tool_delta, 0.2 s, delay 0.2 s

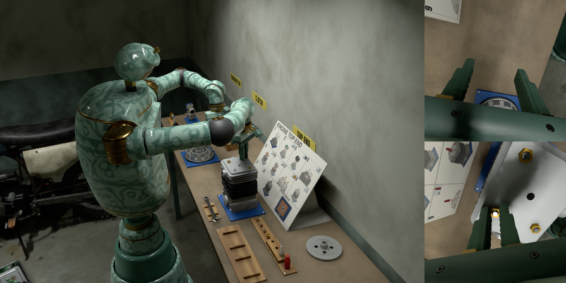R 82 769 1386, 0 100 0, -59 0 -81, 12. L -7 770 1581, 7 98 -20, -97 1 -26, 56. Base. Camera 976, -3 45 89, 100 6 0

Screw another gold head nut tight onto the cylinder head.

R500500500499500505511 L500500500 B500500500
